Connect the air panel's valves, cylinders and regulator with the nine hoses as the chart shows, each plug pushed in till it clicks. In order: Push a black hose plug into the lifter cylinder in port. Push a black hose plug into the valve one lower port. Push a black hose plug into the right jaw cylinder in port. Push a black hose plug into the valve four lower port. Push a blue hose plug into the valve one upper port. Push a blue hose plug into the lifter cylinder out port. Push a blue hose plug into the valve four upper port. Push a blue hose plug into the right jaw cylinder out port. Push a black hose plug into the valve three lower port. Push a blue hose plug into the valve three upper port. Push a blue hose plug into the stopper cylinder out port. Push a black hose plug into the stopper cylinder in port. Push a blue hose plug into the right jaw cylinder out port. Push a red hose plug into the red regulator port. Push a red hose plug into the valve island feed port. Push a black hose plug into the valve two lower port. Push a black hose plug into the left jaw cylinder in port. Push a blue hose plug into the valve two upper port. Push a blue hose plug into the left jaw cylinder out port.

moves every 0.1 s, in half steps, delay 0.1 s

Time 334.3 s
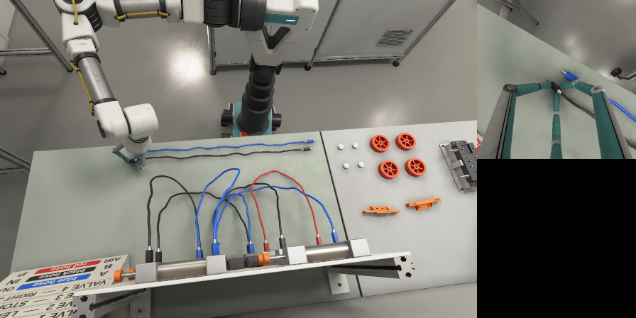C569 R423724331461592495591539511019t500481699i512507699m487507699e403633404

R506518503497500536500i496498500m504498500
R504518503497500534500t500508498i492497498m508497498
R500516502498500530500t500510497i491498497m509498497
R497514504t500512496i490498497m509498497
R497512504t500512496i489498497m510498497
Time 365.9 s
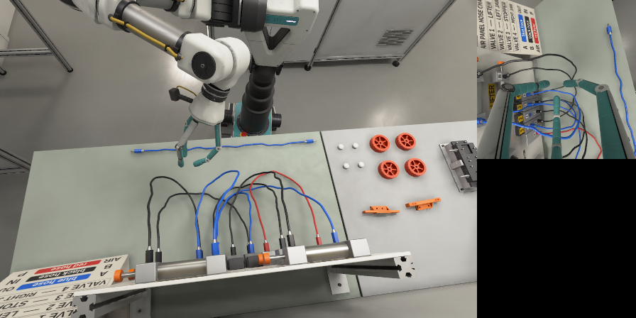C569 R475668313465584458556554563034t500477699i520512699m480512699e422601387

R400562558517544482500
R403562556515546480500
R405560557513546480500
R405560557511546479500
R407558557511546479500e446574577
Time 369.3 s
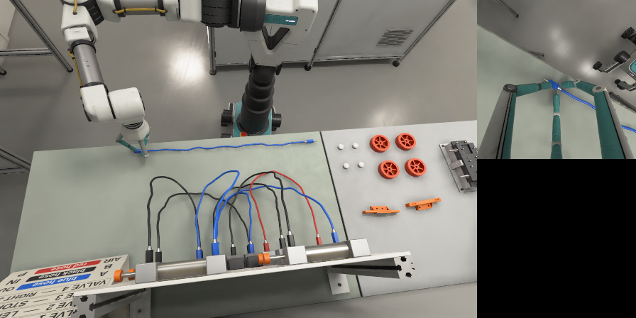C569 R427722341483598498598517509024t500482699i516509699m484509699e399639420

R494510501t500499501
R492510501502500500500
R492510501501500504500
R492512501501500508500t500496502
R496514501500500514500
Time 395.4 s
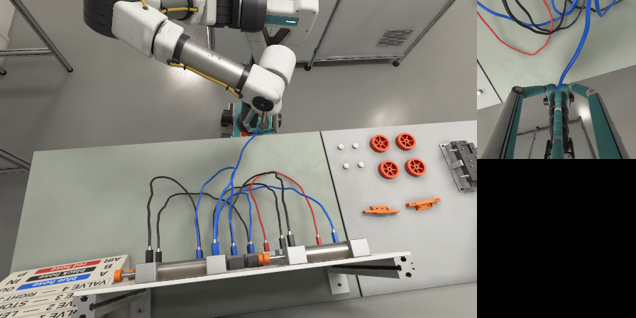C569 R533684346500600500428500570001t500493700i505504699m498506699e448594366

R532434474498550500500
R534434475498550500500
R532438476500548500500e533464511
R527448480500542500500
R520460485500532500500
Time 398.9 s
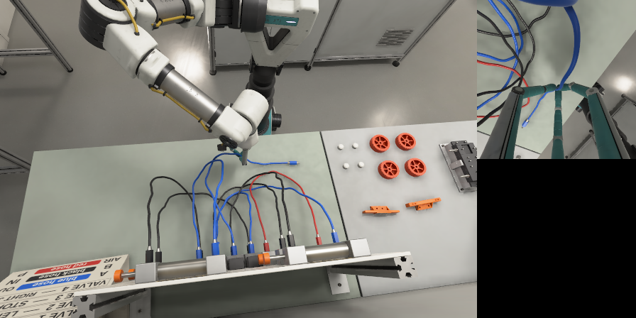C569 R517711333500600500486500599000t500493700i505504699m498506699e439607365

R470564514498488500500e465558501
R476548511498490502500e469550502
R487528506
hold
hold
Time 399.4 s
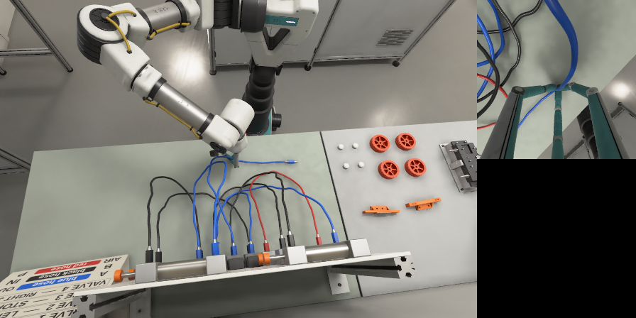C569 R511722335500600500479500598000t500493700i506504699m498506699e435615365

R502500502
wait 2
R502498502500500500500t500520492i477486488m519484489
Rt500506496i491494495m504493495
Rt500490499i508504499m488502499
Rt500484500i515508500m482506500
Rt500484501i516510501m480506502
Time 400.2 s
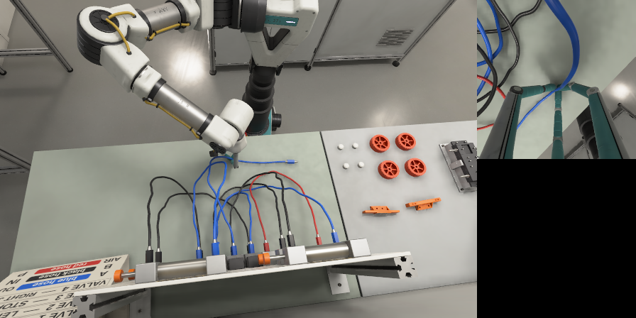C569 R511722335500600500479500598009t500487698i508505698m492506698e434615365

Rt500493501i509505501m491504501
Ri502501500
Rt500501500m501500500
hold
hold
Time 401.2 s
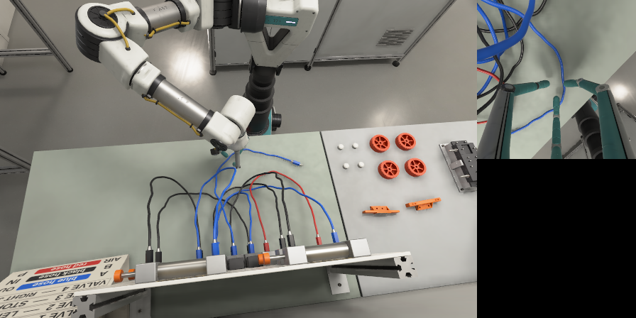C569 R513715336501600499474501596035t500476699i521512699m479512699e435612366

R561428513494456497500e525468496
R565444512494452497500
R565456512492452497500
R565462510493450495500
R564468507495450495500
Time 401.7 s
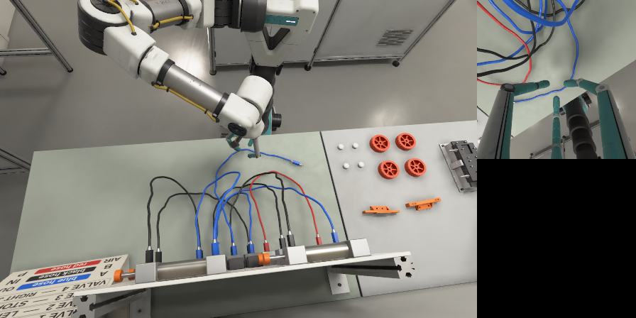C569 R525702337503600496445505584035t500476699i521512699m479512699e441606364

R564472505495450495500
R566478506495450495500
R566482504495450493500
R566486502495450493500e530508478
R567490500497450493500e534508477
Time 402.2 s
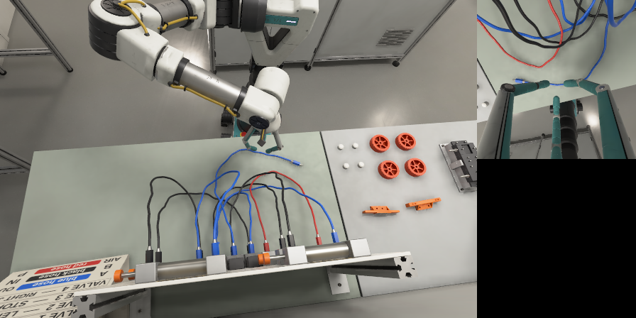C569 R538697338509599495420510560035t500476700i521512699m479512699e448606359

R569494500497452495500e536512473
R571498500497452495500e539520469
R571502500497450493500e539524469
R569508496497450493500
R569514496499450494500
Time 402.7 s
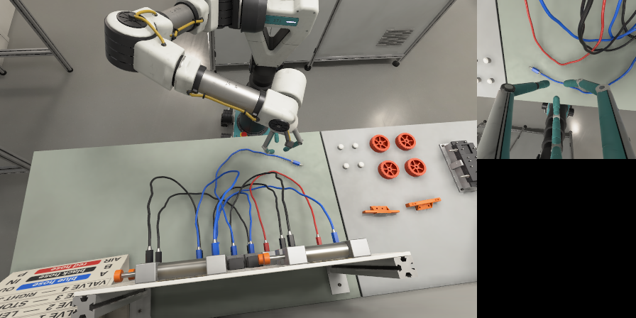C569 R552697338514599496405514529035t500476699i521512699m479512699e457609353

R569528496499452496500
R567544498499456496500
R551552499499468496500
R532554501
R514538502
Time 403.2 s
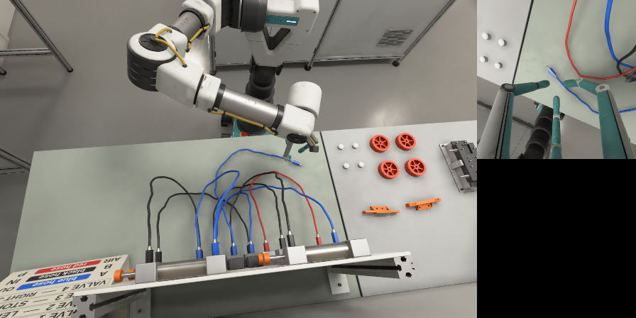C569 R564704337517599501401517500035t500476699i521512699m479512699e466617347

R506520503
hold
R502500502498500500500
hold
hold
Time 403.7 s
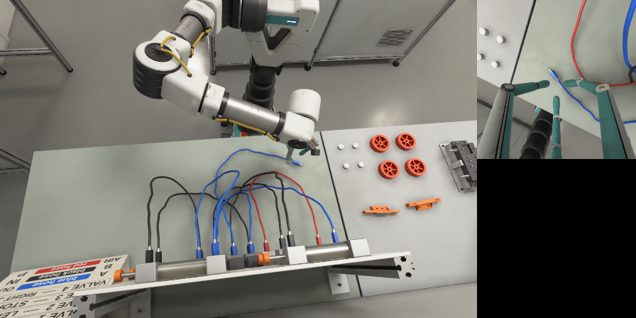C569 R565708337518598500402518498035t500476699i521512699m479512699e466618346

R506506501500510500500t500505500i497498500m504498500
R510514501500520500500
R514524502500532500500i497498500e519496497
R516530502500540500500t500504499i496497499m504498499e523490497
R518538501500544500500t500510497i488493496m512493496e529496494
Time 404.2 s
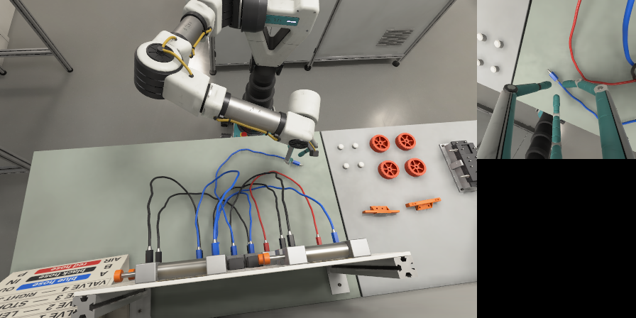C569 R566710337518598498402518509026t500481699i517510699m483510699e468617346

R518544501500544500500t500501500i499500500m501499500
R514546500500534500500t500495501i503502502m496502502
R510546503
R506538503500510502500m497502501
R502528500
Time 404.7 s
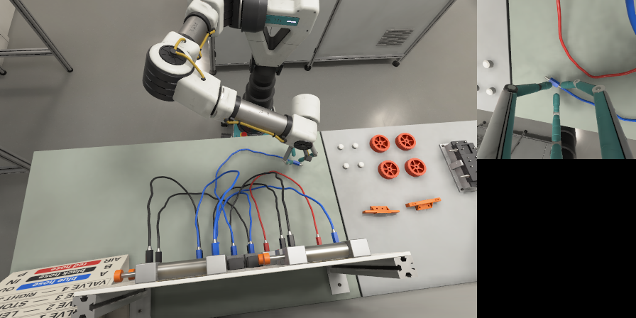C569 R569719336517598494407518532024t500481699i516509699m484509699e473619344

R502518502
R502514502498500500500
R504510503
R506510501t500500501
R508510499
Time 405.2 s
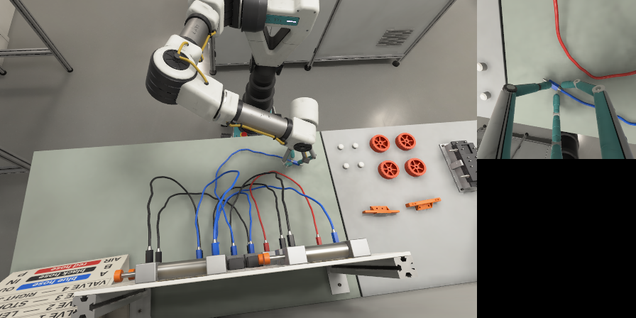C569 R569722336517598493407518533024t500482698i516509699m484509700e474620343

R510510499t500498502
R508512499500500498500
R506512501499500494500t500495502
R504514501496500489500t500493503
R502516502494500485500t500491503
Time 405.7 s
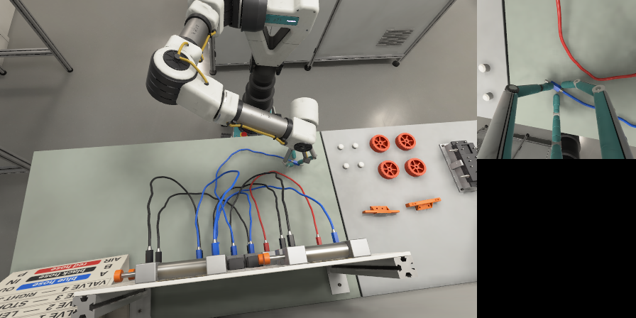C569 R570722336520598492408521533021t500487698i516509699m484509700e473621343

Rt500490504
R500512502499500494500t500495502
hold
hold
Rt500498501
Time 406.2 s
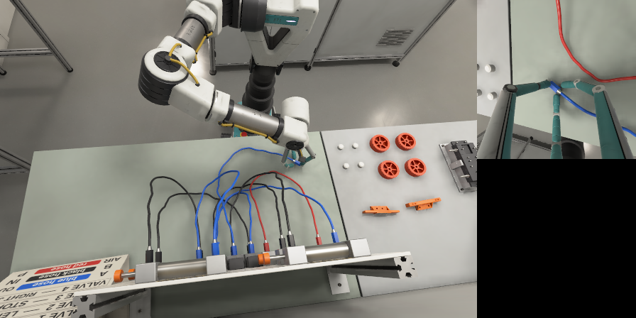C569 R571723336526596490410528533026t500479700i516509699m484509700e469622344

hold
R502508502499500496500t500501500i496498500m504497500
R502512502494500485500t500502499
R500516502491500476500i496497500m505497500
R498516502488500470500i496497500m505498500
R497516504489500468500t500498501i496498500m505498500e431536518
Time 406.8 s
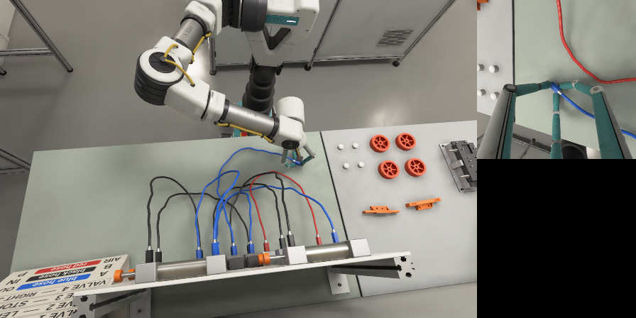C569 R571724335535593487413537532017t500481699i511506699m488506699e462625345

R498518502487500466500t500500501i499500500m501500500e426538521
R498518502489500468500t500508498i492497497m509497497e430542522
R497518504490500470500t500510497i491498497m509498497e440542521
R499516504491500478500t500511496i490498497m511498497
R499514504t500511497i489497497m512497497
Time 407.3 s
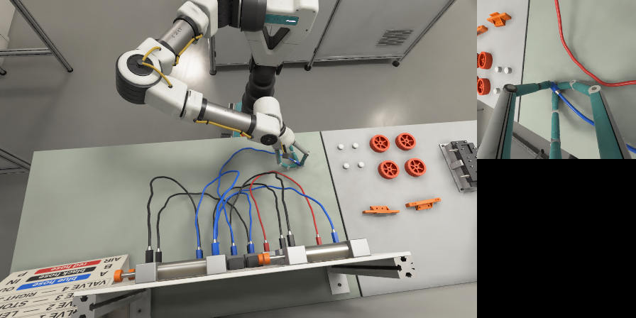C569 R572724335555581480424558528013t500481699i510503698m490502698e450631350

Rt500512496i487497496m513497496
R504510503500500498500
R504508501t500514495i485496495m515496495
R504502501t500515495i483496495m516496495
R504492501t500516495i482495494m517495494
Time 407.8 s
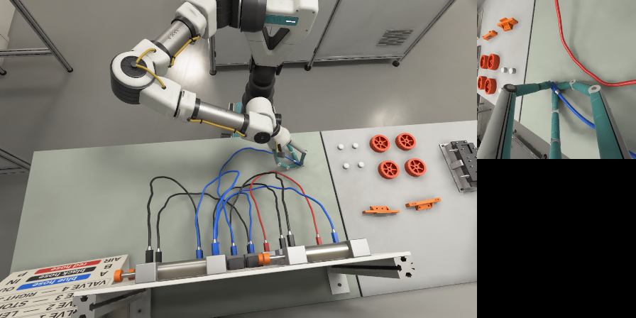C569 R572725335558578478426562527012t500482698i509502698m491502698e448633350

R504480503t500517494i481494493m519494493
R502466502i479492492m521491492
R502448502i477488490m523488490
R500438502i475486488m525486488
R502434502t500513495i474486487m526486487e485462516
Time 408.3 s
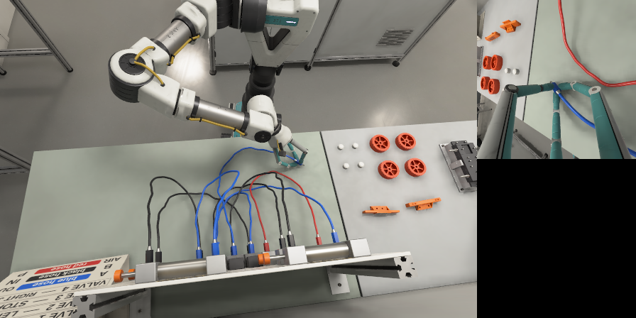C569 R572719335558579479426562527009t500488696i509505699m491505699e447629352

R502444502t500515495i473486486m528486486e488466514
Rt500516494i471485485m529485485
Rt500517494i470485485m531485484
R502494502t500518494i469484484m532484484
Rt500518493i467484483m533484482
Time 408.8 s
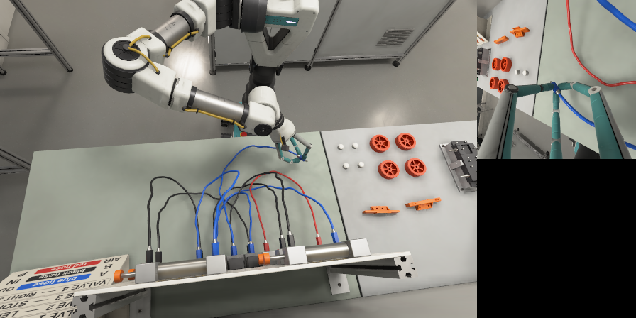C569 R572711335558579479426562527009t500488696i509505698m491504699e446624353

Rt500519493i466483482m534483482
Rt500520492i465482480m536482480
Rt500521492i464482480m537482479
Rt500522491i462481478m538481478
Ri461480478m540481477
Rt500523491i460480477m541480476
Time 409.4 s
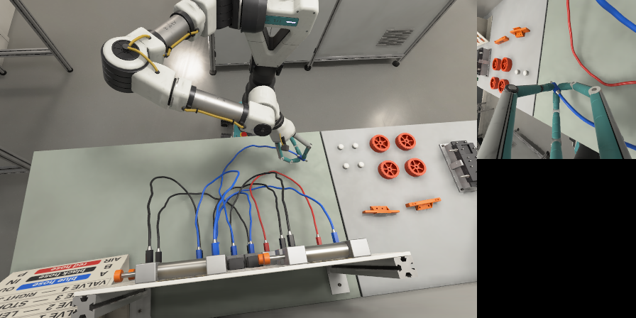C569 R572711335558579479426562527008t500488696i508505698m491505699e446624353

Rt500524490i459479475m542479474
Rt500525490i458478474m543479474
Ri456478473m544478472
Rt500526489i455477472m546478471
Rt500527488i454477471m547477470
Rt500528488i453476470m548477469
R504490499498502500500t500528488i452476469m549476468
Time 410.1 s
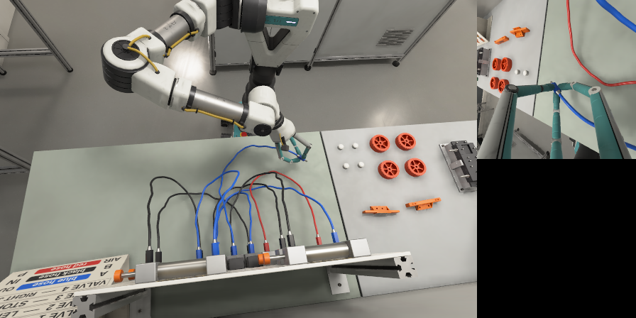C569 R572711335558579479426562527008t500489695i508505698m492505698e446624353

R507470491498510498500
R511444481495520495500
R514414472493532491500
R518392462490540488500e510440514
R521378457490546486500e522432513
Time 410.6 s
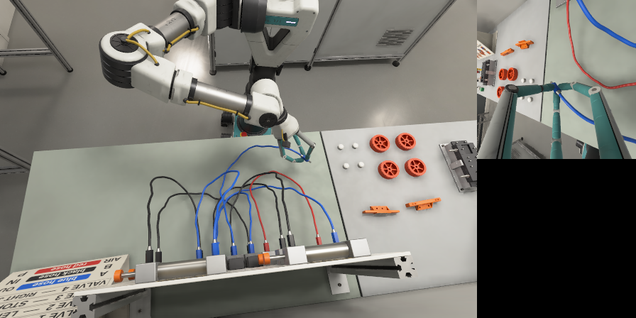C569 R573700330557575468433566535008t500489695i508505698m492505698e447618354

R523372455488548486500e528428512
R525372455488550486500t500527489i451476468m549477467e537430510
R523372453488550486500e543430510
R525372451488550486500e549428511
R526376445488548486500e555434510
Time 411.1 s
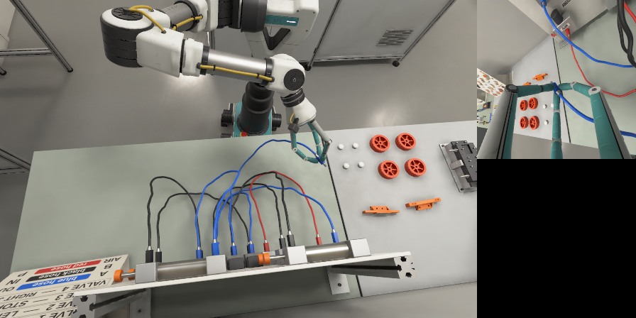C569 R577674319549567444454575549008t500489696i508506698m492505698e455604356

R527382439486548486500e563438509
R521392426484548487500e564446507
R511402411483548489500e564454505
R499418397481548493500t500526489i451477467m550477466e561466501
R492438390481548493500e565474498
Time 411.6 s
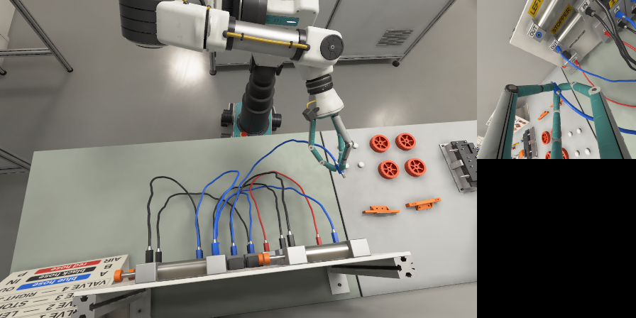C569 R579652301533557424478582552008t500489696i508506698m492505698e468593358

R491462385479544495500
R494488378481538495500
R499506383484528496500
R503518401t500525490i450477466
R506516432494508499500e523524481
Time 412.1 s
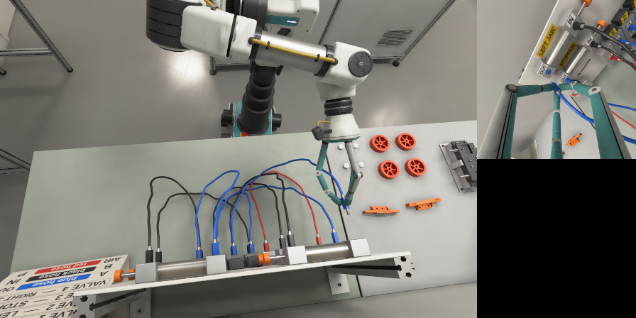C569 R576649277515547413493588546008t500489696i508506698m492505698e480594354

R505510464e512514490
Re505504497
hold
hold
hold
Rt500524491m551477466
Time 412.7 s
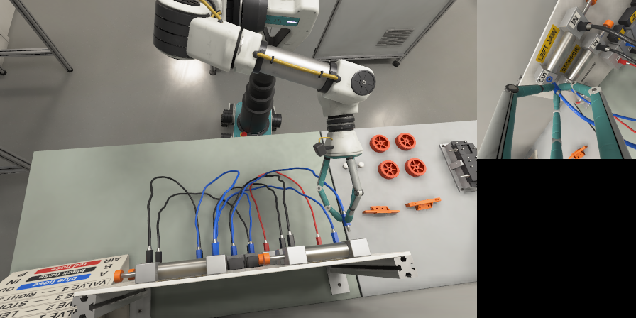C569 R576650272514546412493589545008t500489696i508506698m492505698e482595353

hold
hold
hold
R502498500502500500500
R505498497504500501500
R507498493506502501500
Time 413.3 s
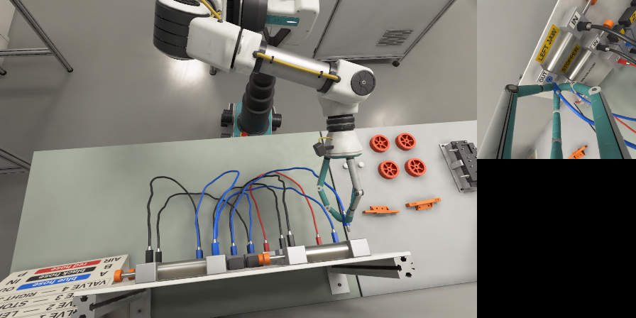C569 R576650272513546412493589546008t500489696i508506698m492505698e482595353

R508498489
R508496487
R506498487502500500500t500523492i449477466
R506498487
R506498487
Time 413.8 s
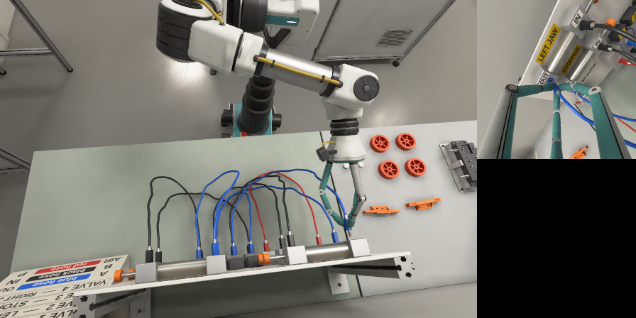C569 R577650269513548413493587548008t500489696i508505698m492505698e483596352

R506498489
R504498488m552478465
R504496486
R504496486
R504496484
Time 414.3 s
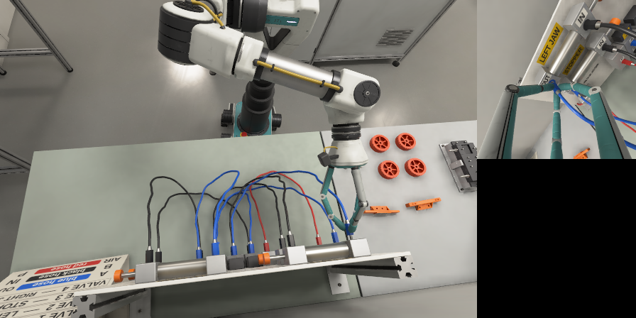C569 R578650267513549414493587548008t500489696i508506698m492506698e484597351

R505496482i450478467m550478466
R503496478
R503496480
R504496476
R504496474
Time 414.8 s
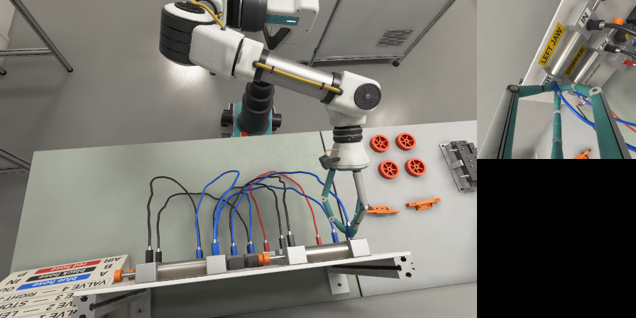C569 R578650265513549414493587549008t500491696i508508698m492508698e485598351

R504498472t500519492m551477466
Rt500528486i456470470m545471470
hold
hold
hold
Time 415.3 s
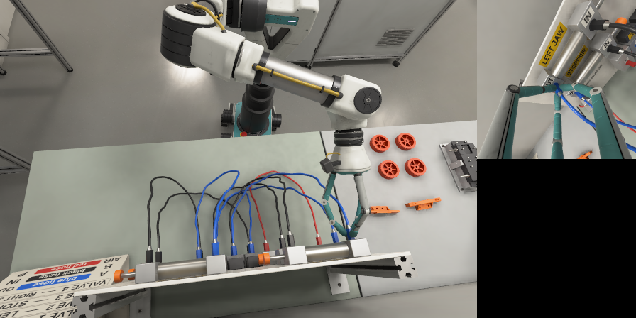C569 R578650263513549414493587549008t500493694i508509698m492508698e485599350

hold
R501500492
R501502496
R500502502
R499502506
R501500506
Ri455473471m545473471
